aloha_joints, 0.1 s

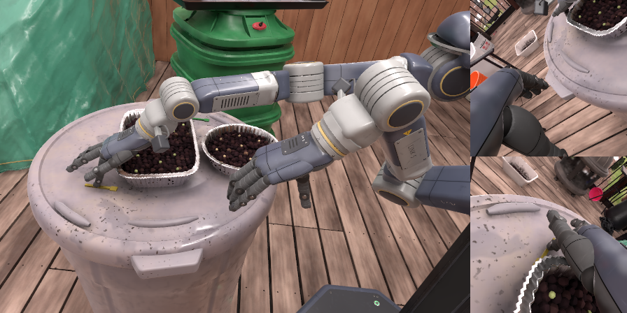R joints 2 77 -72 29 54 -49 22, 757 -57 830, 6 0 -100, 98 17 6, 8, tips 56 103 76, 21 98 127, 4 154 102, -18 145 97, -39 121 88. L joints -64 60 49 116 -53 -104 -23, 450 87 963, 0 0 -100, -100 0 0, 96, tips 15 12 123, 21 -106 124, 4 -106 125, -13 -107 122, -28 -104 102. Torso joints 489. Camera 529 478 1327, -2 -81 -59, -99 -5 11
[-1.120, 1.050, 0.861, 2.029, -0.932, -1.809, -0.404, 1.00, 0.015, 0.012, 0.123, 0.021, -0.106, 0.124, 0.004, -0.106, 0.125, -0.013, -0.107, 0.122, -0.028, -0.104, 0.102, 0.031, 1.348, -1.250, 0.508, 0.935, -0.855, 0.378, 0.08, 0.056, 0.103, 0.076, 0.021, 0.098, 0.127, 0.004, 0.154, 0.102, -0.018, 0.145, 0.097, -0.039, 0.121, 0.088, 0.489]

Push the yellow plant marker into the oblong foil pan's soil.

[-1.120, 1.051, 0.861, 2.029, -0.932, -1.809, -0.404, 1.00, 0.015, 0.012, 0.123, 0.021, -0.106, 0.124, 0.004, -0.106, 0.125, -0.013, -0.107, 0.122, -0.028, -0.104, 0.102, -0.016, 1.350, -1.285, 0.546, 0.839, -0.916, 0.603, 0.11, 0.056, 0.103, 0.076, 0.022, 0.106, 0.124, 0.004, 0.154, 0.102, -0.017, 0.145, 0.097, -0.040, 0.122, 0.086, 0.489]
